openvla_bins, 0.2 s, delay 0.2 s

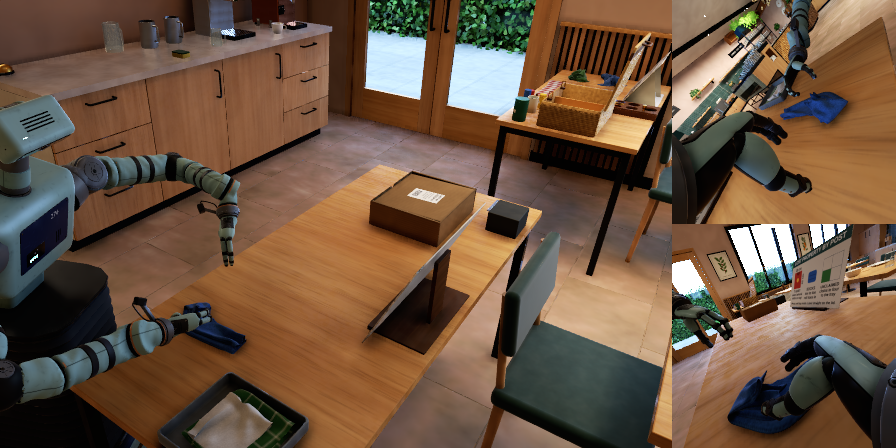R -369 229 1382, -11 -7 99, 99 -3 11, 54, tips 8 6 104, 17 76 105, 4 70 105. L -312 96 1551, 1 94 33, -22 -32 92, 60, tips 13 -3 105, 17 -76 105, 3 -76 105. Base. Camera 968, 2 -87 -50

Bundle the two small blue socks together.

130 128 117 112 129 126 171 128 128 128 128 128 128 128 128 128 120 134 121 126 134 130 191 128 128 128 128 128 128 128 128 128 128 128 128
